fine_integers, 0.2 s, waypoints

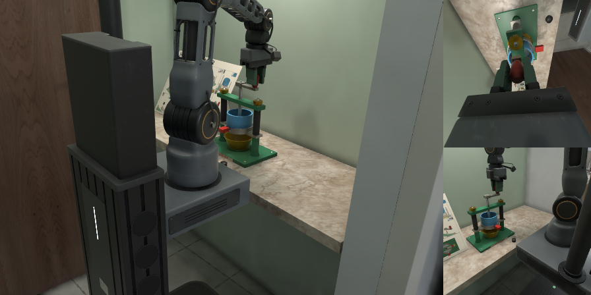R 398 111 276, 0 0 -100, -100 0 0, 24. Base. Camera -517 -776 591, 60 69 -40, 76 -65 2
39844,11094,27641,22167,-22248,81,2371,0,0,0

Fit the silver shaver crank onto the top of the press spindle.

39844,11094,26641,22228,-22334,163,3971,2,0,0
